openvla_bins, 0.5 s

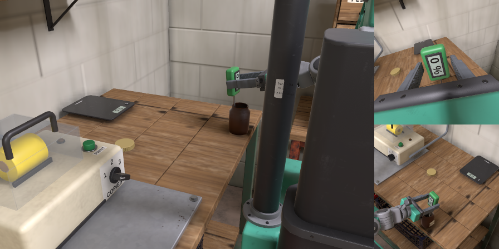R 150 -134 1044, -82 1 57, 53 -37 77, 66. Camera 503, 0 -90 -44

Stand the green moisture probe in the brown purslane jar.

140 113 113 128 128 128 204
